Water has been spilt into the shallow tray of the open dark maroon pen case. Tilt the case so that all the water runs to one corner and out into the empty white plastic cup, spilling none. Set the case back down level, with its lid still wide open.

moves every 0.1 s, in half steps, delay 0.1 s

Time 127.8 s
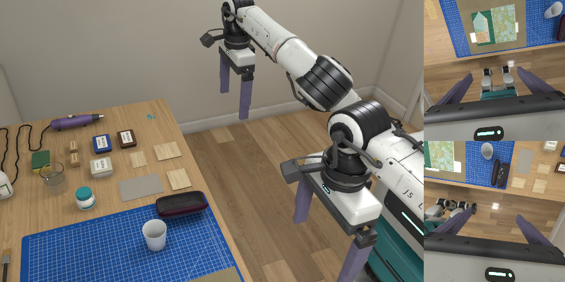C539 R515645469499600501467499594128e552591405 L546642347500600500467500595128e589595289

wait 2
R502500504
R505502509504502498500
R507502514504504495500
R508502520506506495500
R511502526508508494500e481518503
R516502530510508493500e477522503
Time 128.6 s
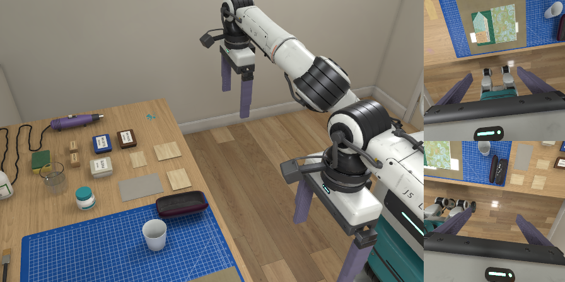C539 R516646472502600504470497595128e551592405 L546642347500600500468500595128e589595289

R518502535512510489500e478522505
R523500540514510488500e476526506
R528498544516512487500e474530507
R529496548518514486500e472532508
R532492549521514484500e471536509
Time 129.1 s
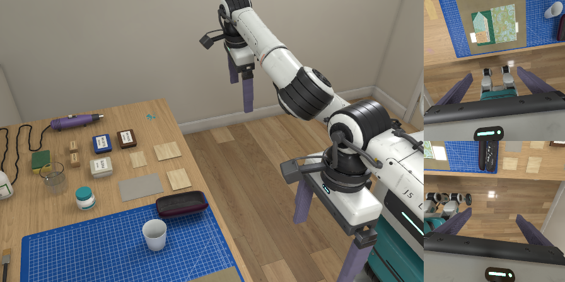C539 R522646482512598515478488597128e544599407 L546642347500600500467500595128e589595289

R535486550524514481500e471542509
R539480549526516480500e468548512
R541472549527518479500e467552515
R543464548531518477500e469556514
R543458543534518474500e470560516
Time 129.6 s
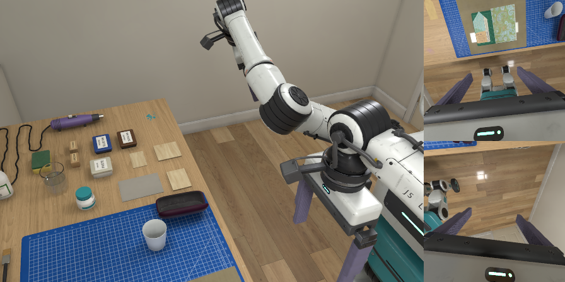C539 R533640497535587535490467594128e534614411 L546642347500600500467500595128e589595289

R541450535535518473500e473564517
R537440528539518471500e475568517
R533432519542518469500e478574518
R527424509543516466500e479580524
R518418495547516464500e483582527
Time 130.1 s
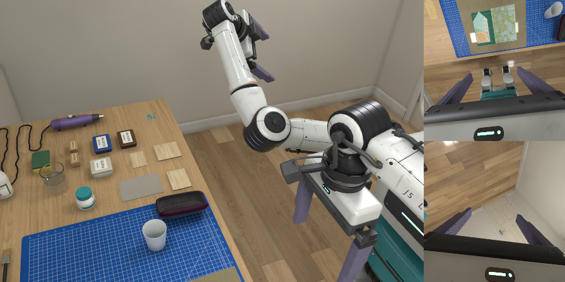C539 R543624505562558553492437577128e528633416 L546642347500600500467500595128e589595289

R507414483549516463500e489584531
R491414466552516462500e493584535
R479418450556514460500e500590534
R465424433557512459500e508594537
R449434416558512456500e513590543
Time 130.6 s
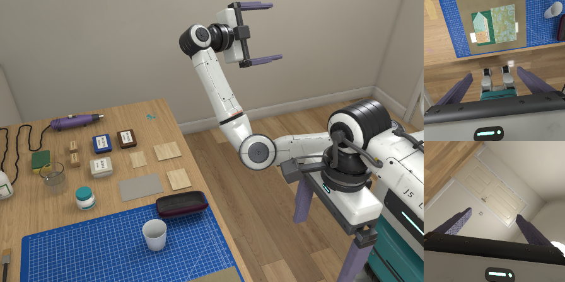C539 R542603497580510559476414546128e526651423 L546642347500600500468500595128e589595289

R433450402556512453500e520586546
R420468393555512446500e527588547
R410490382554514440500e534588548
R399514375551520437500e542582555
R392540371550528436500e548574558
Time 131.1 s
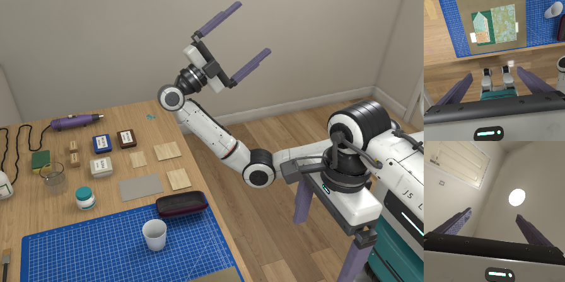C539 R520592466570438534433425502128e535680438 L546642347500600500468500595128e589595289

R385568370551538433500e555568562
R382600372551546433500e561562565
R383632374554554436500e567552573
R385662379563560440500e571538585
R394672393570562448500e568512600
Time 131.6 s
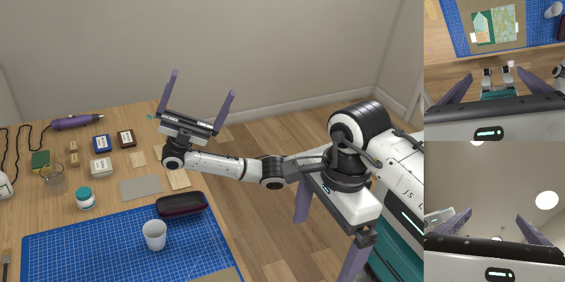C539 R489619431520405475403477512128e552695456 L546642347500600500468500595128e589595289

R411650416566556459500e554480605
R428612440556546469500e537454598
R442588458549538472500e523438587
R449586468544530472500e522430577
R458592477543526471500e514426565
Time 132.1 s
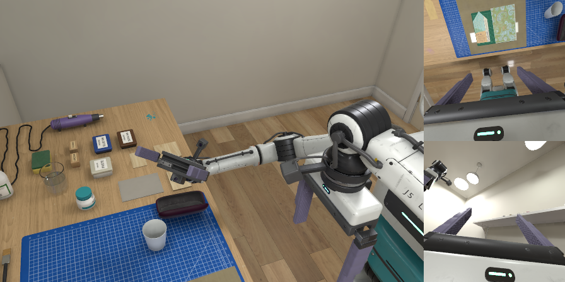C539 R470652413472430434410494544128e561688476 L546642347500600500467500595128e589595289

R471600479545520470500e511426555
R484600479542512469500e509430543
R497592477539506471500e502438530
R503580476534502474500e500444522
R502566474531504473500e497450515
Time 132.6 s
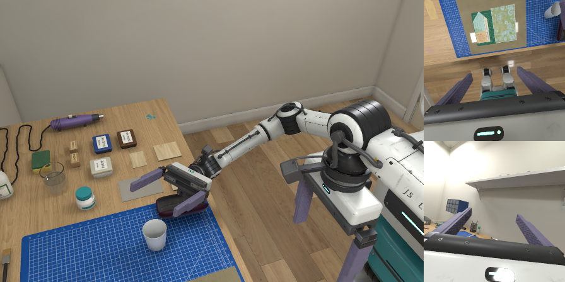C539 R463678406447471420417498556128e563670489 L546642347500600500468500595128e589595289

R493552474532508474500e494454510
R482540478532512479500e491462505
R473532487532518483500e492472502
R471524492533520485500e490478498
R476520497532518488500e493480499
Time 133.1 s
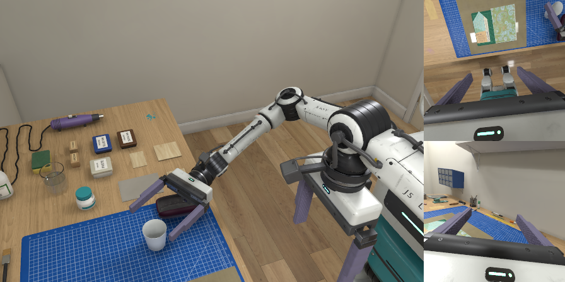C539 R460693400435510424424497565128e561658491 L546642347500600500467500595128e589595289

R481520503533518490500
R489522506534514487500
R500522504534512487500
R506516508532510488500e494494497
R516520510533506485500
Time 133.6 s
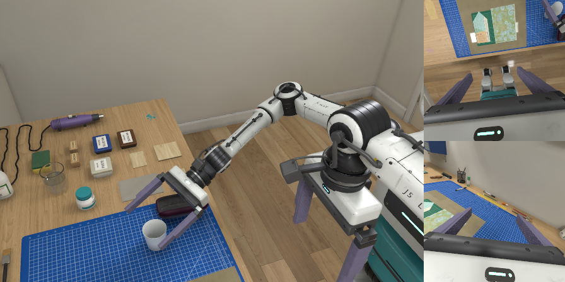C539 R457698401429539442432483571128e559655491 L546642347500600500467500595128e589595289

R522518511533504485500
R527518513533504485500
R530520518530502484500
R534518525527502483500
R535516532527504482500
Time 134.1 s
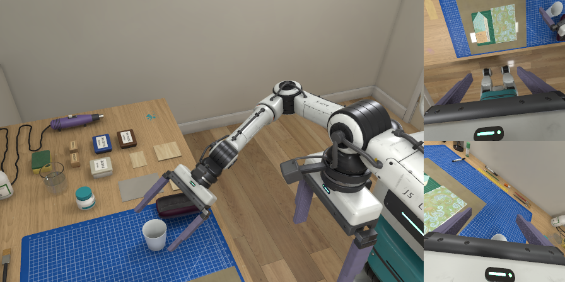C539 R463703405433561457431472567128e557653490 L546642347500600500468500595128e589595289

R534514534524506481500
R533514537521508480500
R530514545518512479500
R527514551516516478500e499506498
R526514554511522478500e499506498
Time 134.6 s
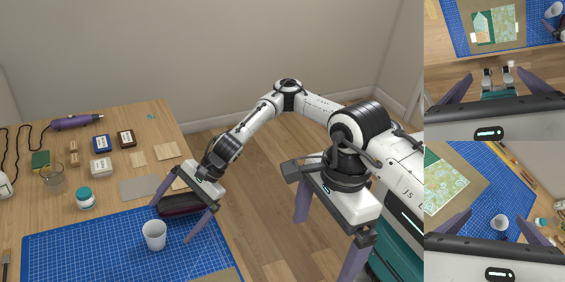C539 R472707415444580477430470565128e557651490 L546642347500600500468500595128e589595289

R525516557510526479500e499506498
R522514563506530481500e503504501
R520516564503534480500e503506501
R518514565501536481500e503504501
R517514559500536482500e503506501
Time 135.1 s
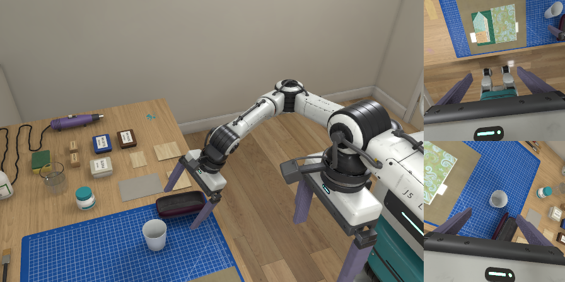C539 R478711431457590495444477580128e558652490 L546642347500600500467500595128e589595289

R515512551500534487500e503508501
R514510544499530489500e506508503
R512508536500524491500
R509506529501520493500
R507504521500516496500
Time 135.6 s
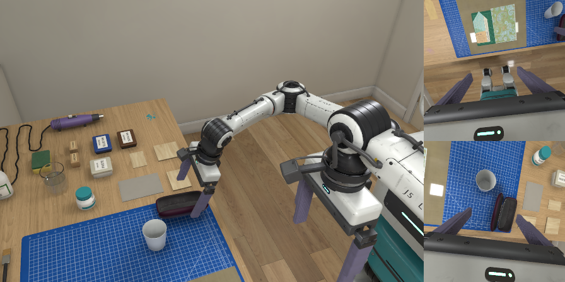C539 R483714445470595506469484594128e559654491 L546642347500600500467500595128e589595289

R506502515500512496500
R504502512
hold
R500500500500500500500
hold
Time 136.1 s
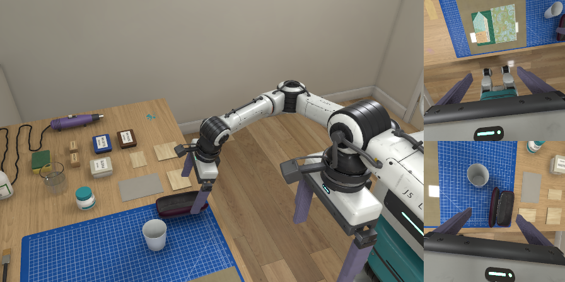C539 R484714448473596508475485596128e560653491 L546642347500600500467500595128e589595289

hold
R500504500500500500460
R500510500500500500460
R499516498500500500460
R499518498500500500460
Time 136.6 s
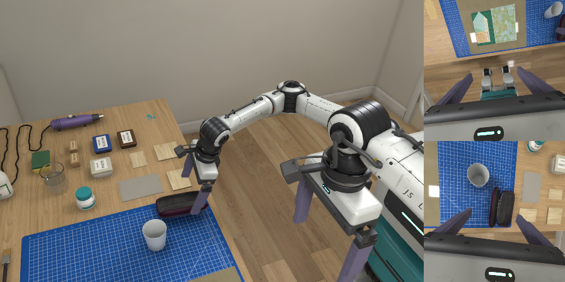C539 R484716448473596508475485596111e560654491 L546642347500600500467500595128e589595289

R499522498500500500460
R499524498500498500460
R499524498500498500467
R497526499
R495528498
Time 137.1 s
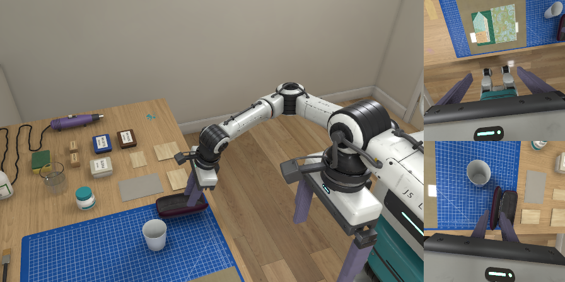C539 R483722448473596508474485595028e559655491 L546642347500600500467500595128e589595289

R493528499
R492532502
R489538506
R487542505
R488542504
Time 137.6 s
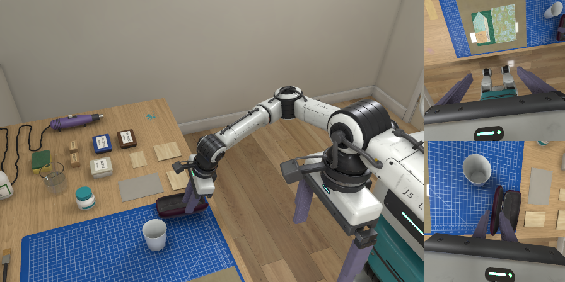C539 R481731448473596508474485595028e558659489 L546642347500600500467500595128e589595289

R490536503
R493528504
R494520501
R496514500
R497508499
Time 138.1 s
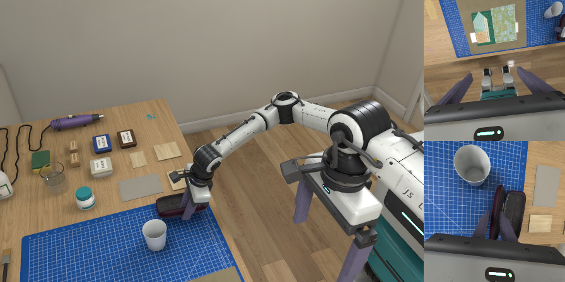C539 R479739449473596508475485596028e557661488 L546642347500600500467500595128e589595289

hold
hold
R501500502500500500488
hold
hold
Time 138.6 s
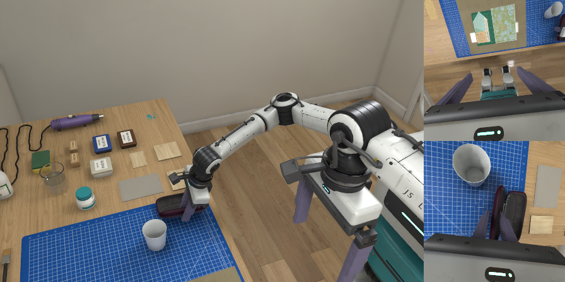C539 R479740449473596508475485596028e557662488 L546642347500600500467500595128e589595289

hold
hold
hold
R500500500500500500484
hold
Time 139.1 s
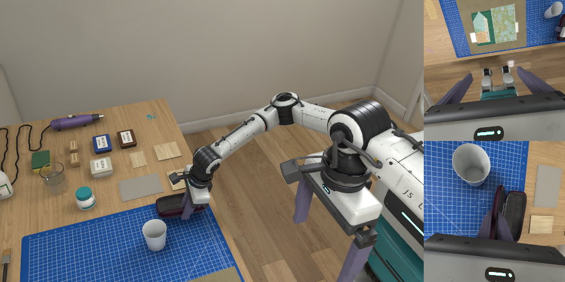C539 R479740449473596508475485596016e557661488 L546642347500600500467500595128e589595289

hold
hold
hold
hold
hold
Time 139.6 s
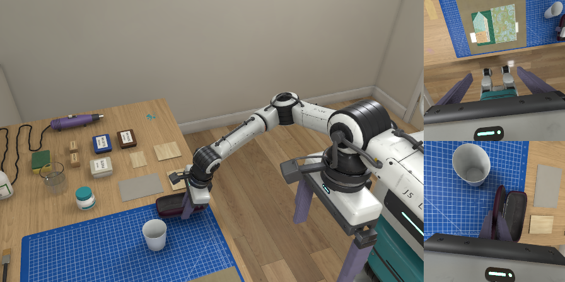C539 R479740449473596508475485596012e557661488 L546642347500600500467500595128e589595289

hold
hold
hold
hold
hold
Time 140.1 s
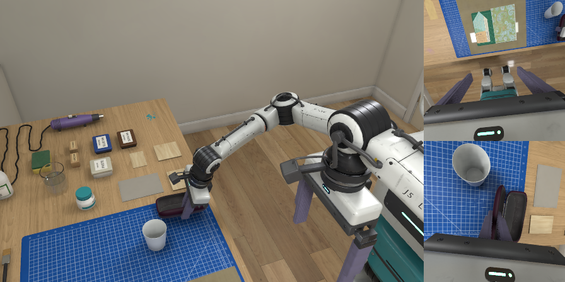C539 R479740449473596508475485596012e557661488 L546642347500600500467500595128e589595289

hold
hold
hold
hold
hold
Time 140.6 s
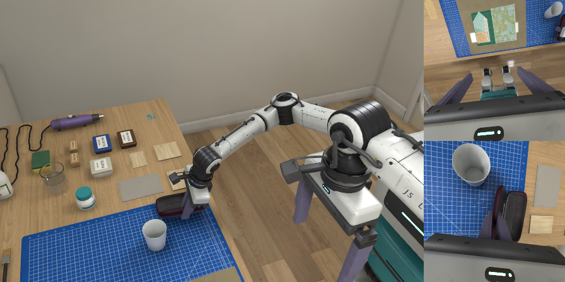C539 R479740449473596508475485596012e557661488 L546642347500600500467500595128e589595289

hold
hold
R500494500
R500488500497500499500
R498476501493500499500
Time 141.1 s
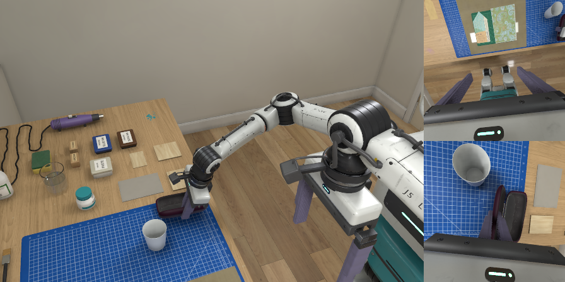C539 R479739449473596508474485596012e557661488 L546642347500600500467500595128e589595289

R498466501489500497500
R496458497485500497500
R493454495482500496500
R485450485482498496500
R479448473482498496500
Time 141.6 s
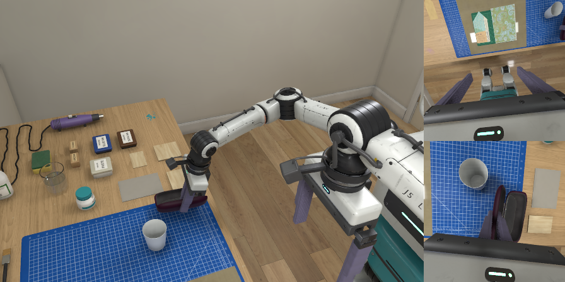C539 R477729448476597495474499597012e558658490 L546642347500600500467500595128e589595289

R473450462481498494500
R468452456484498495500
R463458447487498496500
R460462440487498498500
R458470436493496499500
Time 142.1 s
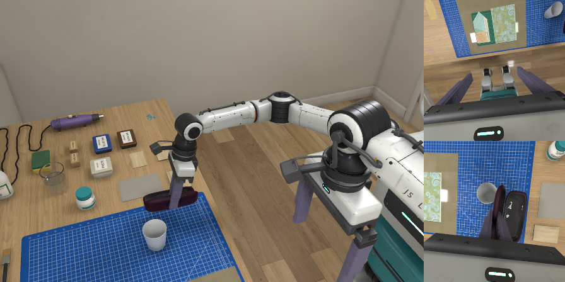C539 R469716436482596479472516595012e548660480 L546642347500600500468500595128e589595289

R457478435496496502500
R458488432497498504500
R458496432497498504500
R459498434496496505500
R461498437496496505500
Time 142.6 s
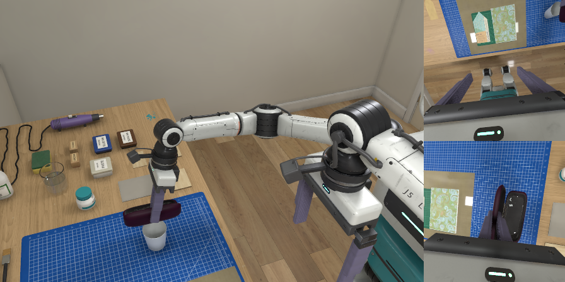C539 R457712417481595474469520593012e537661464 L546642347500600499467500595128e589595289

R463498442497498506500
R466498448497498506500
R472498456496498505500
R477498465497498504500
R484498477497500504500
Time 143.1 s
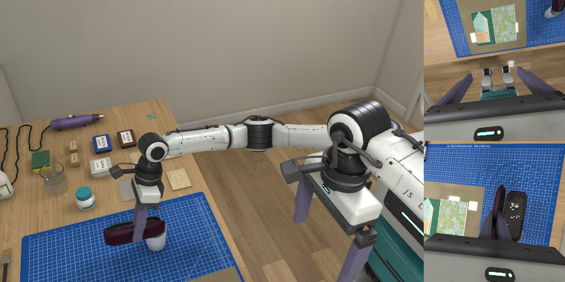C539 R449712404479593470466522591012e532660454 L546642347500600500467500595128e589595289

R491498487497500504500
hold
hold
R500500500498500501500
hold
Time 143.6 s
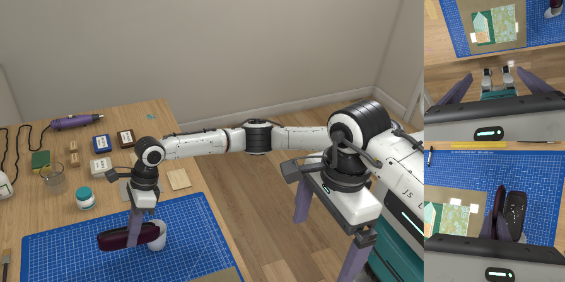C539 R447712400477592468465523591012e531661451 L546642347500600500468500595128e589595289

hold
hold
hold
hold
hold
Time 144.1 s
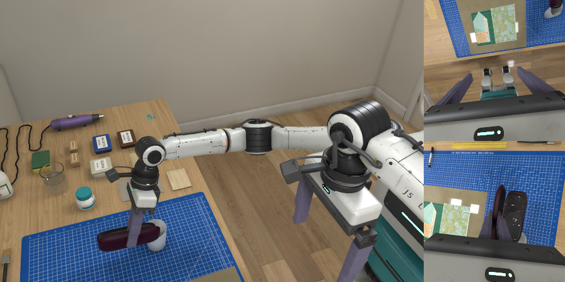C539 R447712400477592467465523591012e531661451 L546642347500600500467500595128e589595289

R500498500
hold
hold
hold
hold
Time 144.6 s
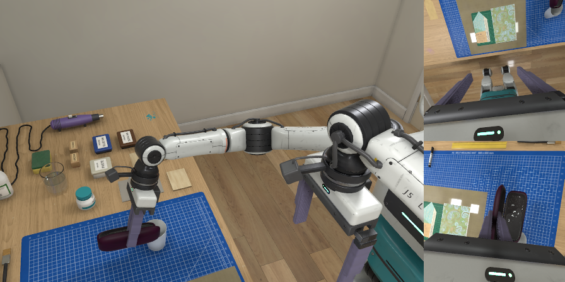C539 R447712400477592467465523591012e531661451 L546642347500600500467500595128e589595289

hold
hold
hold
hold
hold
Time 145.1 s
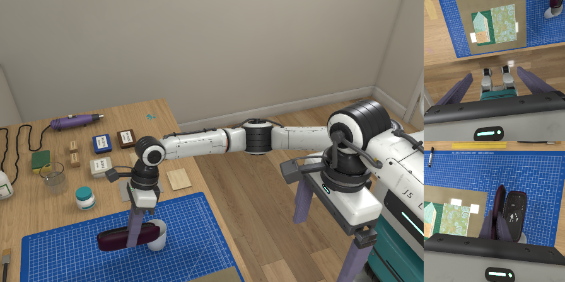C539 R447712400477592467465523591012e531661451 L546642347500600500467500595128e589595289

hold
hold
hold
hold
hold
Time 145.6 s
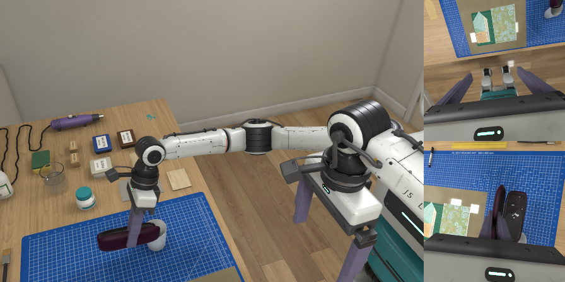C539 R447712400477592467465523591012e531661451 L546642347500600500467500595128e589595289

hold
hold
hold
R501498502
R501496502499500503500
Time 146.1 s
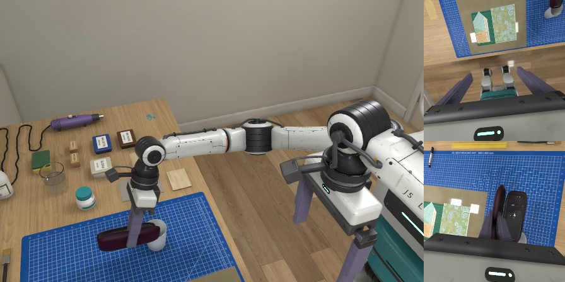C539 R447712400477592467465523591012e531661451 L546642347500600500467500595128e589595289

R501496502497500504500
R502496504496500505500
R500496504495500503500
R500494504495500503500
R501494502496500505500
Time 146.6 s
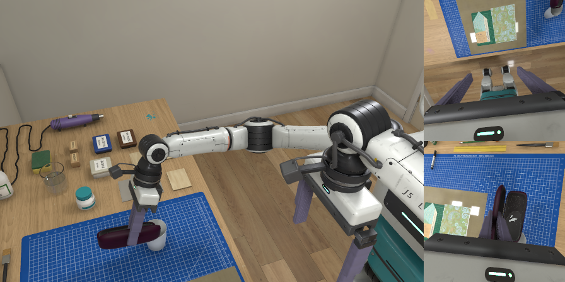C539 R447711401474590464464526590012e533662455 L546642347500600500468500595128e589595289

R502496504494500505500e510502524
R502496504494500505500
R502494504494500505500
R504492503494500505500
R505494504494500505500
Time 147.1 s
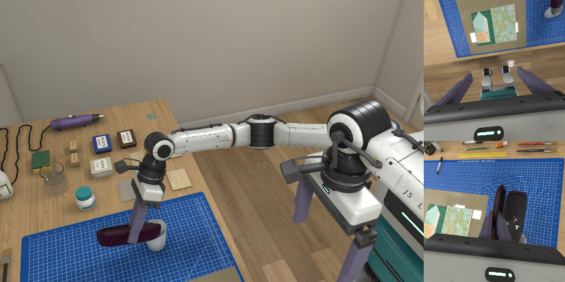C539 R447709402470586459463529588012e536663461 L546642347500600500467500595128e589595289

R502494504492500506500
R502494504492500506500
R502494504494500505500
R505496504494500505500
R505494504492498506500
